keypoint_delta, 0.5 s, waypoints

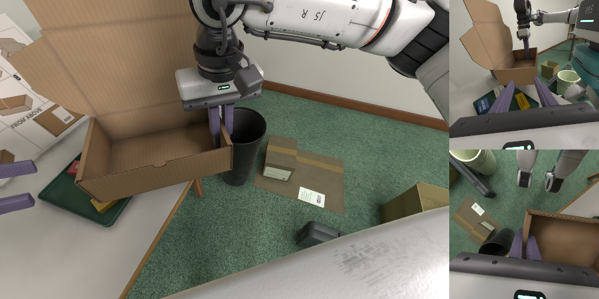R -7 316 267, 1 100 -1, -96 0 -29, 9. L -312 264 138, 83 31 46, 48 0 -88, 56. Base. Head -16 52. Camera 1234, 0 79 61, 100 0 0

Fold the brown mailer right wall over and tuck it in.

R500498498491500499508500503 L501500498499499501499499501 B498500553 E500500
